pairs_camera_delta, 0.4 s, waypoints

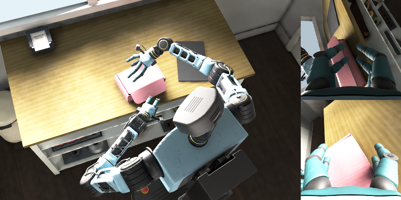R -95 -152 1725, -76 52 39, -10 -68 73, 109, tips 19 -63 131, 19 63 131, -19 64 132, -19 -63 131. L 19 16 1697, 35 -43 83, -25 81 53, 28, tips 18 22 131, 19 -22 131, -19 -12 129, -19 22 131. Base. Camera 1600, 5 -42 -91

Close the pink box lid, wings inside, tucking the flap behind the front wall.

R: position x=+20 y=-29 z=-9 rotation rx=-16.4 ry=+3.5 rz=+7.8 grip=-1 index index_x=+0 index_y=+0 index_z=+0 middle middle_x=+0 middle_y=+0 middle_z=+0 ring ring_x=+0 ring_y=+0 ring_z=+0 | L: position x=+38 y=-14 z=-22 rotation rx=-1.7 ry=+0.4 rz=+0.8 grip=-1 thumb thumb_x=+0 thumb_y=+0 thumb_z=+0 index index_x=+0 index_y=+0 index_z=+0 middle middle_x=+0 middle_y=-10 middle_z=+2 ring ring_x=+0 ring_y=+0 ring_z=+0 | base forward=+0 left=+0 turn_left=+0.0
